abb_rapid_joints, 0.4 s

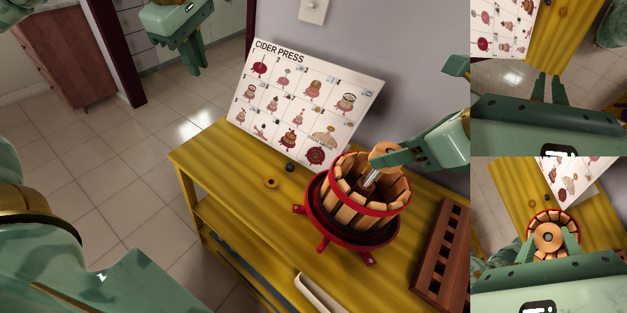R joints 97 34 -80 106 -114 82 -18, 508 -38 1042, 19 46 -86, 92 -40 -1, 49. L joints 123 69 -88 117 -124 122 -82, 446 329 1130, 25 0 -97, -97 -2 -25, 15. Torso joints 298. Base. Camera 147 44 1331, 55 37 -75, 55 -83 0
T_ROB_R: MoveAbsJ [97.3,34.5,-79.6,105.8,-114.4,82.1,-18.2], vmax, fine, tool0;
T_ROB_R: g_MoveTo 49.0;
T_ROB_L: MoveAbsJ [122.8,69.0,-87.5,117.1,-124.0,121.8,-82.3], vmax, fine, tool0;
T_ROB_L: g_MoveTo 14.5;
Set_torso [298.0];
Set_base [0.0,0.0,0.0];

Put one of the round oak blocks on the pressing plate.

T_ROB_R: MoveAbsJ [90.8,35.0,-82.3,106.8,-119.2,76.3,-16.1], vmax, fine, tool0;
T_ROB_R: g_MoveTo 39.3;
